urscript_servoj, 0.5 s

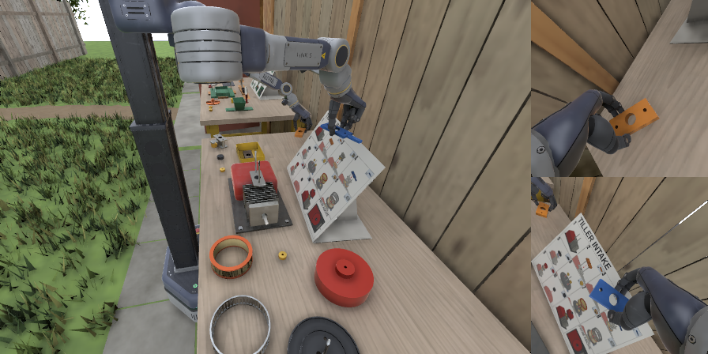R joints 81 100 -92 108 98 -48 2, 465 -291 332, 0 0 -100, 91 42 0, 35, tips 16 21 124, 24 71 125, 7 71 125, -10 43 56, -22 42 51. L joints 55 70 -111 60 105 -30 -37, 580 312 75, 0 0 -100, -86 51 0, 39, tips 15 -20 124, 24 -74 125, 7 -74 125, -10 -40 58, -21 -40 53. Torso joints 633. Base. Camera 111 -896 606, 18 81 -56, 98 -20 1
servoj([1.4082, 1.7490, -1.6004, 1.8816, 1.7134, -0.8430, 0.0340]) # right
rq_move(163) # right
set_thumb([0.016, 0.021, 0.124]) # right
set_index([0.024, 0.071, 0.125]) # right
set_middle([0.007, 0.071, 0.125]) # right
set_ring([-0.010, 0.043, 0.056]) # right
set_little([-0.022, 0.042, 0.051]) # right
servoj([0.9558, 1.2211, -1.9287, 1.0497, 1.8344, -0.5161, -0.6404]) # left
rq_move(152) # left
set_thumb([0.015, -0.020, 0.124]) # left
set_index([0.024, -0.074, 0.125]) # left
set_middle([0.007, -0.074, 0.125]) # left
set_ring([-0.010, -0.040, 0.058]) # left
set_little([-0.021, -0.040, 0.053]) # left
set_torso([0.633])
set_base([0.000, 0.000, 0.0000])

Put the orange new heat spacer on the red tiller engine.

servoj([1.4081, 1.7498, -1.5994, 1.8815, 1.7142, -0.8438, 0.0340]) # right
rq_move(202) # right
set_thumb([0.018, 0.042, 0.119]) # right
set_index([0.022, 0.059, 0.122]) # right
set_middle([0.006, 0.063, 0.122]) # right
set_ring([-0.010, 0.044, 0.056]) # right
set_little([-0.021, 0.041, 0.051]) # right
servoj([0.9713, 1.2737, -1.9304, 1.1039, 1.8276, -0.5363, -0.5875]) # left
rq_move(191) # left
set_thumb([0.017, -0.041, 0.119]) # left
set_index([0.023, -0.063, 0.123]) # left
set_middle([0.006, -0.064, 0.122]) # left
set_ring([-0.010, -0.042, 0.056]) # left
set_little([-0.021, -0.041, 0.051]) # left
set_base([0.000, 0.000, 0.0001])
